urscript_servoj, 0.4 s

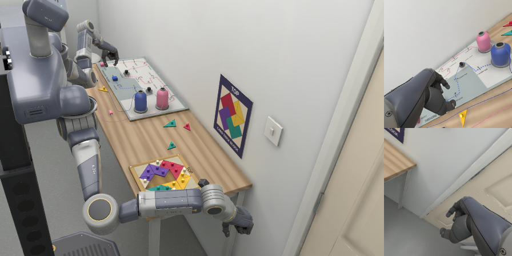R joints 87 69 -79 70 80 -58 -23, 476 -558 144, 0 0 -100, 100 0 0, 18, tips 15 24 125, 15 70 126, 7 43 74, -10 40 66, -22 39 60. L joints 53 55 19 62 18 -99 -59, 421 635 190, 0 -1 -100, -100 -3 0, 18, tips 15 -24 124, 15 -70 126, 6 -43 74, -10 -40 66, -22 -39 59. Torso joints 660. Base. Camera -54 -1153 1094, 40 71 -58, 89 -44 8
servoj([1.5252, 1.2010, -1.3723, 1.2275, 1.3971, -1.0194, -0.4081]) # right
rq_move(208) # right
set_thumb([0.015, 0.024, 0.125]) # right
set_index([0.015, 0.070, 0.126]) # right
set_middle([0.007, 0.043, 0.074]) # right
set_ring([-0.010, 0.040, 0.066]) # right
set_little([-0.022, 0.039, 0.060]) # right
servoj([0.9285, 0.9673, 0.3302, 1.0792, 0.3115, -1.7217, -1.0345]) # left
rq_move(208) # left
set_thumb([0.015, -0.024, 0.124]) # left
set_index([0.015, -0.070, 0.126]) # left
set_middle([0.006, -0.043, 0.074]) # left
set_ring([-0.010, -0.040, 0.066]) # left
set_little([-0.022, -0.039, 0.059]) # left
set_torso([0.660])
set_base([0.000, 0.000, 0.0000])

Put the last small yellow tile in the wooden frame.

servoj([1.5240, 1.2013, -1.3725, 1.2264, 1.3965, -1.0190, -0.4078]) # right
set_ring([-0.010, 0.040, 0.065]) # right
set_little([-0.021, 0.039, 0.059]) # right
servoj([1.0628, 0.9890, 0.3406, 0.7544, 0.3300, -1.5035, -1.2494]) # left
rq_move(209) # left
set_index([0.015, -0.069, 0.126]) # left
set_ring([-0.010, -0.041, 0.065]) # left
set_little([-0.021, -0.039, 0.059]) # left
set_base([0.000, 0.000, 0.0001])
